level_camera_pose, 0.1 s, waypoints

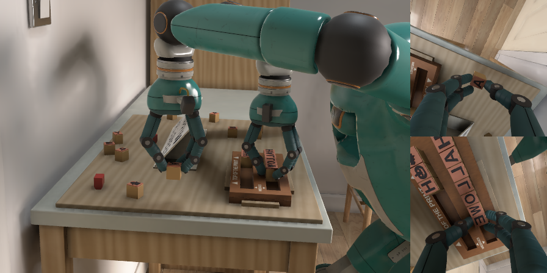R 136 334 947, 2 100 -1, 91 -2 -41, 17, tips 0 -17 145, 12 19 147, -12 16 146. L -45 294 852, -1 100 0, -96 -1 -29, 18, tips 0 18 146, 12 -19 147, -12 -16 146. Base. Camera 382, 1 28 96, 100 -3 0
R534583487502600499591498459017t500500500i500500500m500500500 L489573463499600500404499471018t500500500i500500500m500500500 B500500500

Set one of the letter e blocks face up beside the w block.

R534583487502600499591498459014t500502500i500497499 L489573464500600500403500477003t500496498i500503499
